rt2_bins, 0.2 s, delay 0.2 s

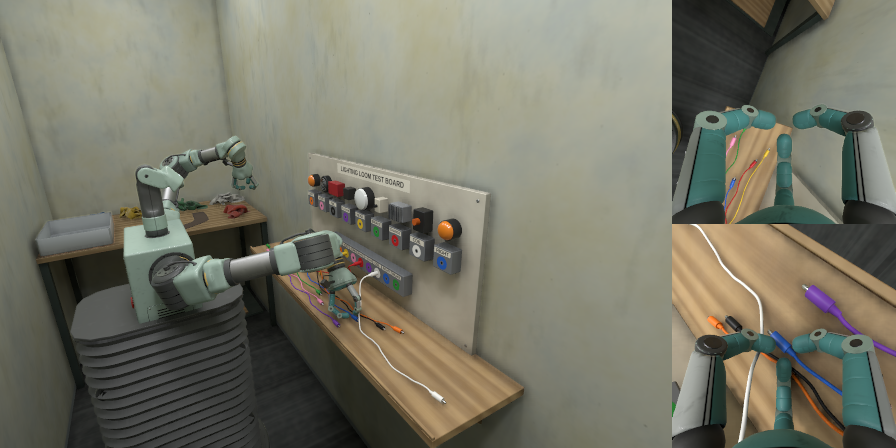R 510 -313 10, 3 -59 -81, -5 81 -59, 22, tips 0 -19 133, 17 10 133, -17 9 133. L 436 484 283, 29 51 -81, 40 71 58, 22, tips 0 19 133, 16 -10 133, -17 -9 133. Base. Camera 4 -1182 640, 44 84 -31, 88 -48 -4

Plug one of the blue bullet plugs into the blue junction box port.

0 128 128 127 128 127 128 215 128 128 128 128 128 128 128 128 128 128 128 128 128 128 128 215 128 128 128 128 128 128 128 128 128 128 128 128
